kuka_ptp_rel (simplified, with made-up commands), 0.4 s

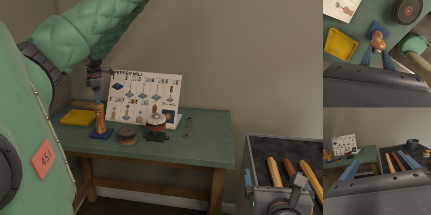R joints 10 14 -17 127 -113 55 -38, 649 16 289, 42 91 -7, 91 -41 8, 110. L joints 125 31 110 118 77 44 -137, 214 818 199, 0 0 -100, 2 -100 0, 30. Torso joints 833. Base. Camera 273 -435 721, 19 89 -42, 98 -21 -1

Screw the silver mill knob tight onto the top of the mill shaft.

R: PTP_REL {A1 -0.01, A2 0.02, A3 0.03, A4 -0.01, A5 0.05, A6 -0.01, A7 -0.03}
L: PTP_REL {A1 0.53, A2 -1.13, A3 -1.29, A4 0.46, A5 -1.07, A6 1.01, A7 0.74}
